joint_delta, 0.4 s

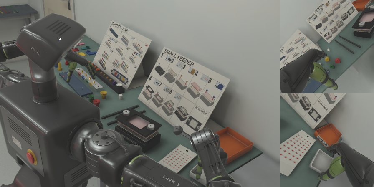R joints 93 88 -100 130 57 -58 51, 406 -338 847, 0 0 -100, 100 1 0, 89, tips 15 -5 124, 21 99 125, 4 99 125, -13 100 121, -28 98 106. L joints 67 92 -50 126 93 -66 11, 383 331 961, 1 0 -100, -91 42 0, 96, tips 15 12 123, 21 -106 124, 4 -106 125, -13 -107 122, -28 -104 102. Torso joints 319. Base. Camera -315 -624 1563, 66 56 -50, 67 -74 5

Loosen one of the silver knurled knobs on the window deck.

R499497500499498500503502t500498500i501502500m500500500r500492500l500499500 B500500500
